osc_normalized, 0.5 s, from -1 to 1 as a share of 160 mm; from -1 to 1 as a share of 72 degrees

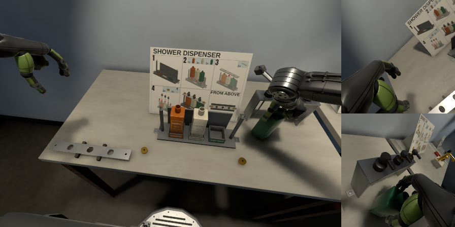R 500 -338 129, 0 -1 -100, 45 -89 1, 72, tips 15 3 124, 23 90 125, 6 90 125, -10 40 66, -22 39 59. L 397 379 309, 0 0 -100, -98 18 0, 64, tips 15 -7 125, 24 -86 126, 7 -86 126, -10 -41 66, -21 -39 60. Base. Head 7 50. Camera 99 10 570, 64 8 -77, 12 -99 0

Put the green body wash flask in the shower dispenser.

[0.000, 0.000, 0.000, 0.000, 0.000, 0.000, 0.03, 0.000, 0.083, 0.000, -0.005, -0.087, 0.000, 0.000, -0.083, 0.000, 0.000, 0.000, 0.000, 0.000, 0.000, 0.000, -0.002, 0.000, 0.001, 0.000, 0.000, 0.000, -0.33, 0.000, 0.000, 0.000, 0.000, 0.000, 0.000, 0.000, 0.000, 0.000, 0.000, 0.000, 0.000, 0.000, 0.000, 0.000, 0.000, 0.000, 0.000, 0.000, 0.000]
